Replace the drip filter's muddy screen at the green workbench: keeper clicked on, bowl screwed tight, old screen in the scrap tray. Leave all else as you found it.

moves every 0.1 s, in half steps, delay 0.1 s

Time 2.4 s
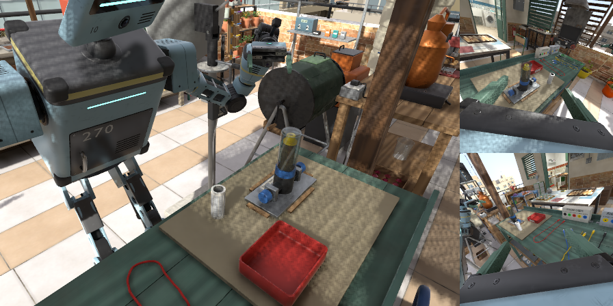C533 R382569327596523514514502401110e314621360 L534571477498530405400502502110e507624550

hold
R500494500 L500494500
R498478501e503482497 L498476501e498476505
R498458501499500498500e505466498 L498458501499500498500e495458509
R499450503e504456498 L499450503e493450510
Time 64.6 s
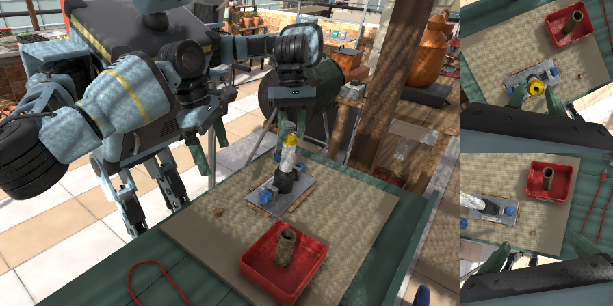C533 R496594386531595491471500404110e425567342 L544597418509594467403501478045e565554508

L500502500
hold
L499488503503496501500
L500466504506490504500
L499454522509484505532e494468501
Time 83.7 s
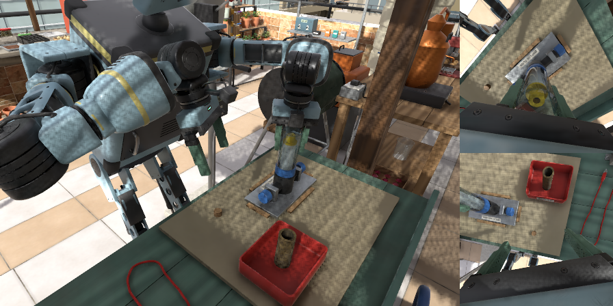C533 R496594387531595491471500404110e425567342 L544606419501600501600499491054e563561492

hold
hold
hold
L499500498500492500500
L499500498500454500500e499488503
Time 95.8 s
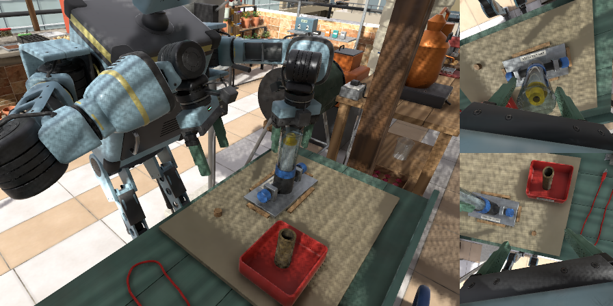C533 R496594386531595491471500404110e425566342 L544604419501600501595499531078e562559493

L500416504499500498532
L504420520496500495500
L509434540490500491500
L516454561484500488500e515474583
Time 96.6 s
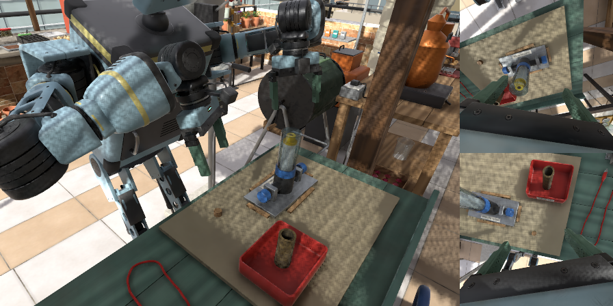C533 R496594387531595491471500404110e425567342 L549581438516597482594491532110e565549514

L510492542490500491500
L504496520496500495500
hold
hold
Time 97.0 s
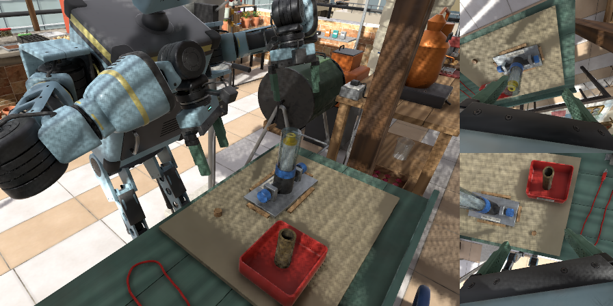C533 R496594387531595491471500404110e425566342 L550579446521595475594488533110e565550528

L500500500500500500500
hold
L500500500
hold
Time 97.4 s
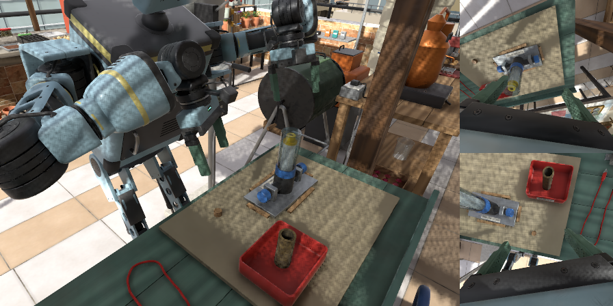C533 R496594387531595491471500404110e425566342 L550579446521595475594488533110e565550528

hold
hold
hold
hold
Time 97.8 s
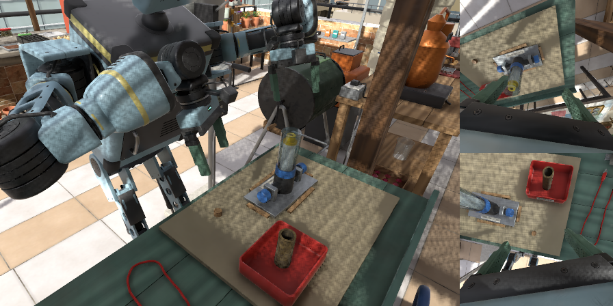C533 R496594387531595491471500404110e425566342 L550579446521595475594488533110e565550528

hold
hold
hold
hold
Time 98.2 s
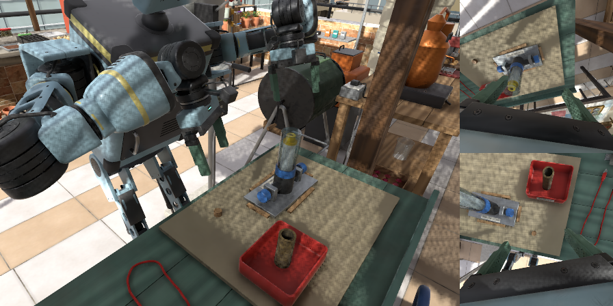C533 R496594387531595491471500404110e425566342 L550579446521595475594488533110e565550528

done
